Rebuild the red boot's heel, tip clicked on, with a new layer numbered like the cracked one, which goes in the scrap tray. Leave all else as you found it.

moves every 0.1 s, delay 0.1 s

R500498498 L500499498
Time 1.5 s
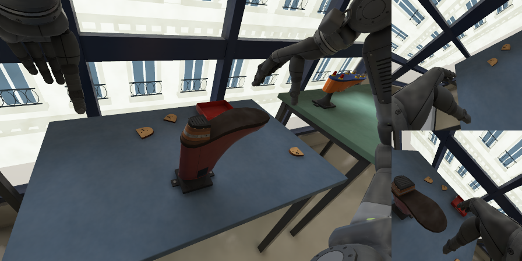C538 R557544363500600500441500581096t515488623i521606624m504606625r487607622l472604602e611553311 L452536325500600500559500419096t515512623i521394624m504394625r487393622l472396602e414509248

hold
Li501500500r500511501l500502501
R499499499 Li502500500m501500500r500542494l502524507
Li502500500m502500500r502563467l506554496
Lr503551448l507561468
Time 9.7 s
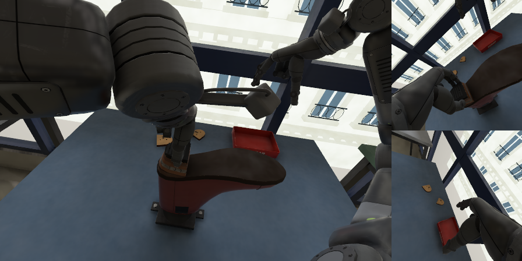C538 R557544363500600500441500581096t515488623i523606624m506606625r490540566l479539560e611553311 L499559318499600500488500401044t515480625i524420626m506422626r490460566l479461560e426506254

Lt502476493i499514498m499515496r500500498l500499498
Lt504460484i498523495m499523492r500500497l501500497
Lt505456480i498525494m499525491l501499497
Lt506455479i498526493m499526490r500500497
Lr500500497l501500498
Li497526493l500500498
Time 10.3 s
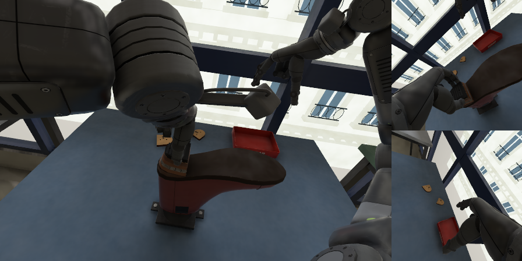C538 R557544363500600500441500581096t515488623i523606624m506606625r490540566l479539560e611553311 L499559318499600501488500401038t515477624i524423625m505425625r490460562l479460556e427506254

Lr500500497l500500498
hold
L500497497t506455479r500499497l500499498
L499495495
L499493495
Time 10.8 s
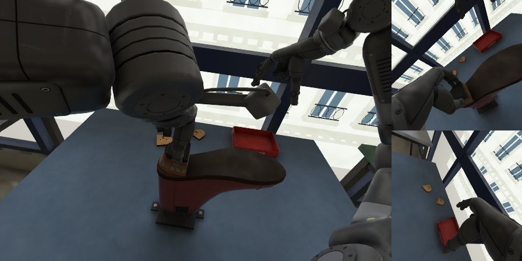C538 R557544363500600500441500581096t515488623i523606624m506606625r490540566l479539560e611553311 L499559318499600500488500401038t515477624i523423625m505425625r491460558l479460553e426506254

L500492495r499499499l500499498
hold
L499493496
L499497498t505455479r500499499
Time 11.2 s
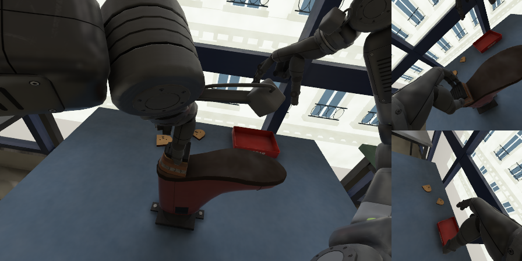C538 R557544363500600500441500581096t515488623i523606624m506606625r490540566l479539560e611552311 L499557316499600501488500401038t515477624i523423625m505425625r490458557l478459551e426505253

hold
hold
hold
hold
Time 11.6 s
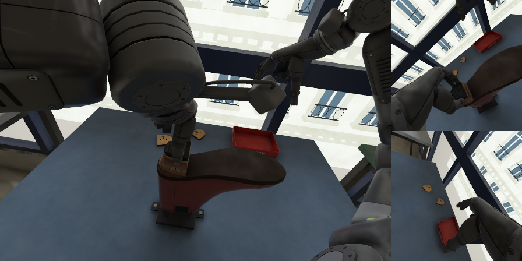C538 R557544363500600500441500581096t515488623i523606624m506606625r490540566l479539560e611553311 L499557317499600500488500401038t515477624i523423625m505425625r490458556l478459551e426505253

L500498498
hold
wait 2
Rt500505501i500491501m500494500 L499493499t502461484i499522495m501521492r500499499
Rt500511501i500486501m500489500 L498487500500501500500t501469489i499518496m501517494l500499500
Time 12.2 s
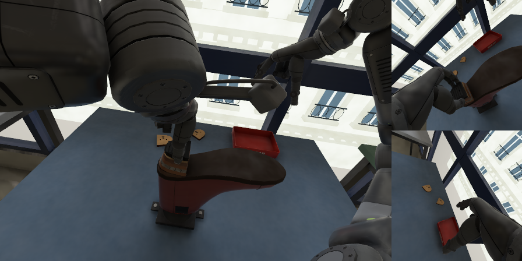C538 R557544363500600500441500581096t515488623i523606624m506606625r490540566l479539560e611553311 L499557317499600500488500401038t515477624i523423625m505425625r490458556l478459551e426505253

Rt500511501i501486500m500488500 L491484504500502500500t500476493i499514498m501514496
R498499497500501500500t500512500i501489500m500488500 L481486509500505500500t500480495i499512498m500512497
R488499490500504500500t500512500i500495500m500488500 L469488517500508499500t500482495i499510498m500511497
R476500482500508500500t500511500i500494500m500489500 L460490522500510499500t501483496i499508499m500509498
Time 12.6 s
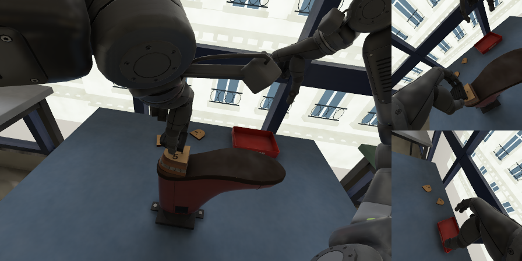C538 R556544363500600500442500581076t515500624i524589625m506593625r490540566l479539560e611553311 L496551319499600500485500401039t513478624i524423625m506425625r490457555l478458551e424505252

R465499473500512500500t500506500i500495500m500495500 L455496524500512500500t502484497i499507499e477521500
R458499467500515500500t500501500i500499500m500499500 L456505524500514500500t502485497e479523501
R455500463500517500500t500506500i500497500m500497500r500500498l500500499 L463520520500514500500t502486497i500506499m500508498e480530504
R454501463500517500500t500501500i500499500m500499500r500500499l500500499 L472533515501514500500e481535506
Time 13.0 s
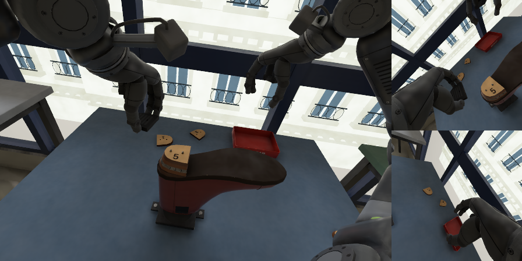C538 R544544353500600500455500589058t515510624i524583625m506584625r490540566l479539560e612543309 L479550329500600500468500405040t513479624i524423625m506425626r490457555l478458551e414514252

R454501463500517501500t500505500i500496500m500497500r500500499 L480544511501514500500t502487497e483537505
R455500464500517501500t500499500i499500500m501500500r500500501l500500501 L486547507501513500500t502487498m500507498e488535506
R454501463500517501500i500501500 L490551505500512500500e490535505
R454501463500517501500t500498500i500501500m500501500 L491550504500511500500t501487498i499505499
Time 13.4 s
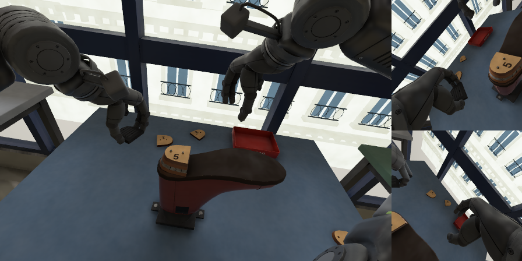C538 R525545339501600500478500598053t515514624i524581625m506581625r490540565l479539559e606515303 L470567335500600500451500413040t514480624i524423625m507425626r490457555l478458551e407529254

R453503463500517501500e445441487 L491551504500511500500
R455503465500516501500e442456497 L490549504501511500500
R462505469500513501500e447474508 L490551504501511500500
R472504477499510501500e459488512 L491549505501511500500
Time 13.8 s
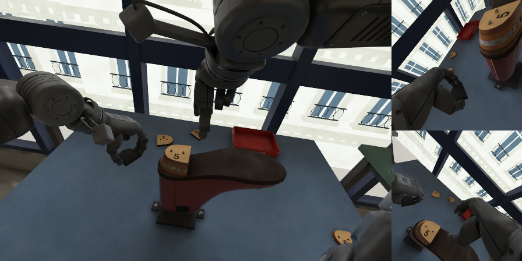C538 R507547325501600501502499600055t515512624i524582625m506582625r490540566l478539560e585490298 L466589337500600500437500422040t514480624i524423625m507425625r490457555l478458551e404544256

R485502487499506501500e477496509 L494545503500509500500
L496539501500506500500
L498529500
L500520499t501490499i500504500m500505499
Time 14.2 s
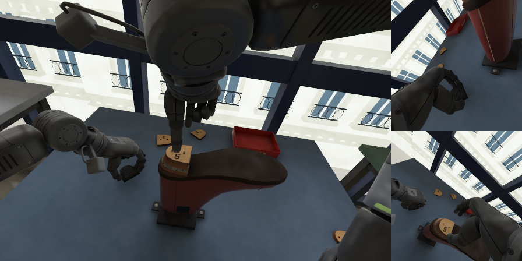C538 R499549318500600500512500599055t515512624i524582625m506582625r490540566l478539560e574487301 L463608339500600500428500431040t514480624i524423625m507425625r490457555l478458551e405557257

L500509499t500497500i500501500m500502500
R499499499 Lt500501500i500499500m500499500
Lt500501500i500499500m500499500
Lt500502500i500498500m500498500
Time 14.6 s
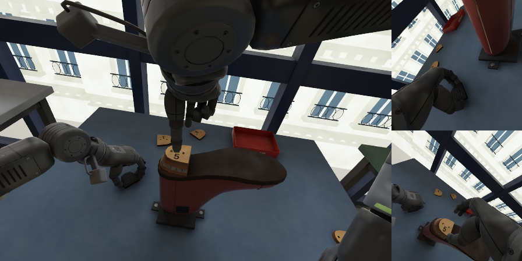C538 R499548319500600500512500599055t515512624i524582625m506582625r490540566l478539560e574487301 L463614339500600500427500431042t514481625i524423625m507424626r490457555l478458551e405560257

Lt500502500i500497500m500498500
Lt500507500i500494500m500495500r500501501l500501501
Lt500508500i500494500m500494500r500503503l501503503
Li500497500r500501505l501503504
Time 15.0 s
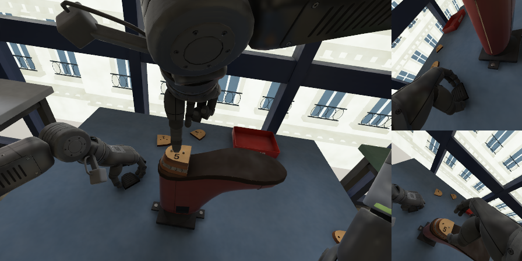C538 R499548319500600500512500599055t515512624i524582625m506582625r490540566l478539560e574487301 L463614339500600500427500431049t514484625i524419625m507421626r490457556l478458551e405560257

Li499500500r500501504l500501504
Li500501500r500501506l500500503
Li500501500r500501505
Lr500500504l501500502
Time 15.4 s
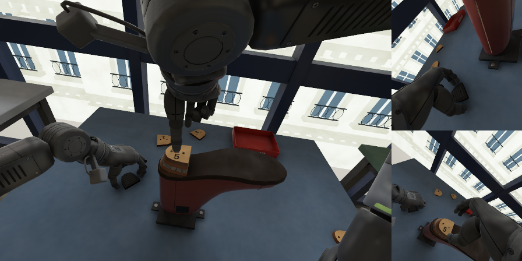C538 R499548319500600500512500599055t515512624i524582625m506582625r490540566l478539560e574487301 L463614339500600500427500431059t514490625i524416625m507417626r490459561l478460555e405560257

Lr500500502
Ll500500502
Lr500500501l500500502
hold
R500498498
R499497497
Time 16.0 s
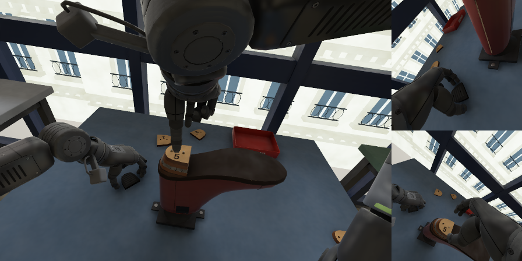C538 R499548319500600500512500599055t515512624i524582625m506582625r490540566l478539560e574487301 L463614339500600500427500431059t514490625i524417625m507417626r490460566l479460559e405560257

Ll500501501
hold
hold
R500507499e498505510
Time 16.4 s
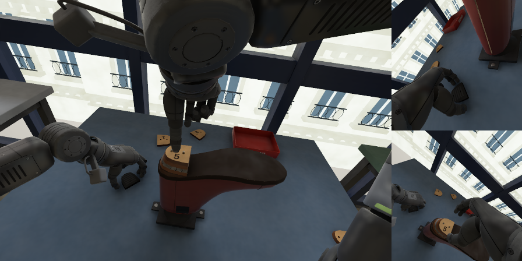C538 R499548318500600500512500599055t515512624i524582625m506582625r490540566l478539560e574486301 L463614339500600500427500431059t514490625i524417625m507417626r490460566l478461560e405560257

R500516499e496510518
R501523499e493514522
R500523499e492514521
R500520499e493510515
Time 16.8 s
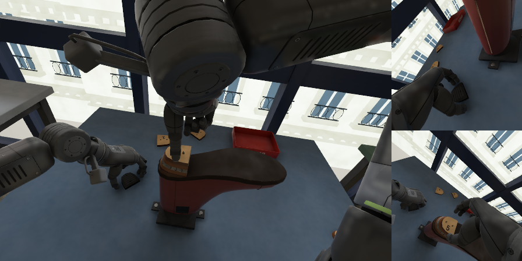C538 R499555318500600500512500599055t515512624i524582625m506582625r490540566l478539560e572490307 L463614339500600500427500431059t514490625i524417625m507417626r490460566l478461560e405560257

R500516499e494505509
R500508498e496502504
Re498501501
hold
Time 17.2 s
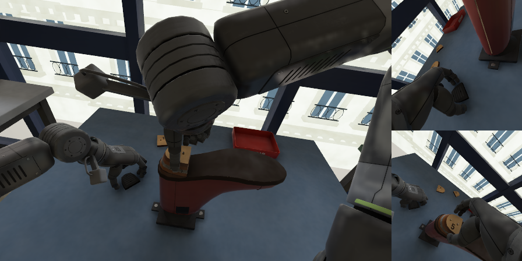C538 R499561318500600500512500599055t515512624i524582625m506582625r490540566l478539560e570493311 L463614339500600500427500431059t514490625i524417625m507417626r490460566l478461560e405560257

Rt500503500i500497500m500497500
R500499499t500505500i500495500m500495500
Rt500505500i500495500m500495500
Rt500504500i500495500m500495500
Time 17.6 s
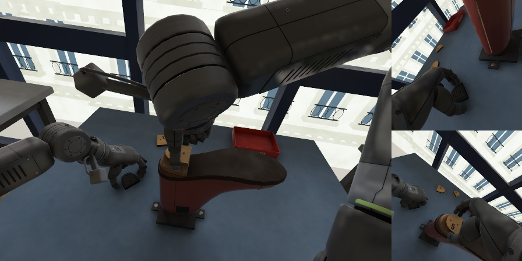C538 R499561318500600500512500599049t515515624i524578625m506579625r490540566l478539560e570493311 L463614339500600500427500431059t514490625i524417625m507417626r490460566l478461560e405560257

Rt500504500i500495500m500495500
Rt500499500i500495500m500499500
Rt500501500i500499500m500499500
Rt500506499i500499500m500497499r500500499l501500499
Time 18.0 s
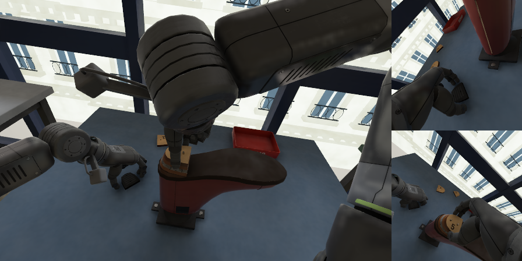C538 R499561319500600500512500599044t515516625i524574626m506576626r490540566l478539560e570493311 L463614339500600500427500431059t514490625i524417625m507417626r490460566l478461560e405560257

Rt501511498i500497499m500495498r500500497l501500497
Rt501512498i499495499m500494498
Rr500500497l501500497
Ri499494499m500493499r500500497l501500498
